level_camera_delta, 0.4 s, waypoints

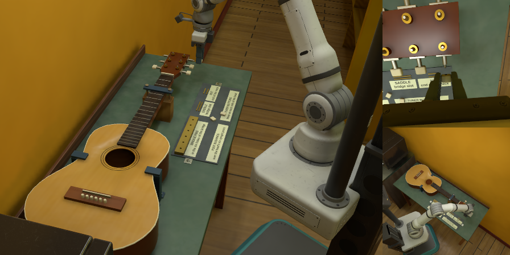R 74 830 1501, 0 100 0, 25 0 97, 19. Base. Camera 940, 3 61 79, 100 -5 0

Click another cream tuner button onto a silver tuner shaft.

R496501501500500500481
